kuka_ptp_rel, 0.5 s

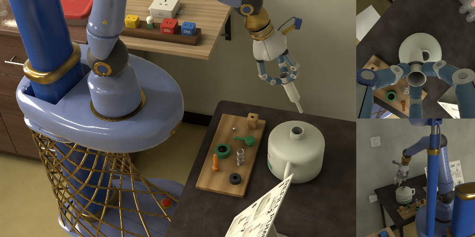R joints -22 8 3 116 -1 34 90, 485 194 299, 35 16 -92, 42 -91 0, 21, tips 0 -17 146, 17 9 146, -17 10 146. Torso joints 504. Base. Camera 932 -885 1328, -42 56 -71, 85 53 -9

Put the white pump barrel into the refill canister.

PTP_REL {A1 2.66, A2 19.62, A3 -1.40, A4 -32.17, A5 0.19, A6 33.85, A7 -4.75}
GRIP(6.1)
